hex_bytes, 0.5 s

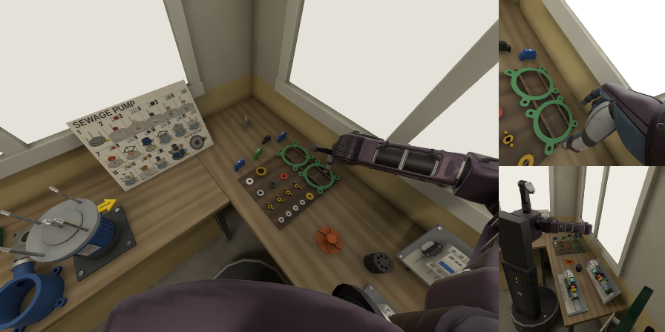R 274 501 354, 0 100 -1, 51 1 86, 44, tips 13 1 104, 13 78 105, 6 36 62, -8 34 56, -18 33 50. Base. Camera 666, 0 83 56, 100 0 0

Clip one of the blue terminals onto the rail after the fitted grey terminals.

8027FE7FF80080080073E800800800800800800800800800800800800800800800C3D9D5A71
